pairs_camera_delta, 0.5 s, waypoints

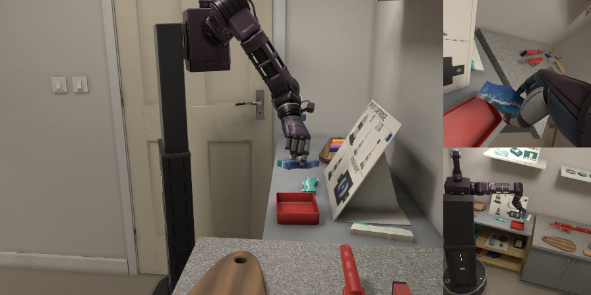R 201 34 1073, -5 98 21, 23 21 -95, 25, tips 12 13 104, 12 63 105, 6 38 53, -9 36 47, -18 35 43. Base. Camera 1330, -3 -97 -26

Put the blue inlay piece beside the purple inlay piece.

position x=+29 y=-66 z=+94 rotation rx=-2.6 ry=-33.4 rz=-6.6 grip=-15 thumb thumb_x=+1 thumb_y=+15 thumb_z=-2 index index_x=+2 index_y=-13 index_z=-2 middle middle_x=+0 middle_y=+0 middle_z=+0 ring ring_x=+0 ring_y=-1 ring_z=+0 little little_x=+0 little_y=+0 little_z=+0 | base forward=+0 left=+0 turn_left=+0.0
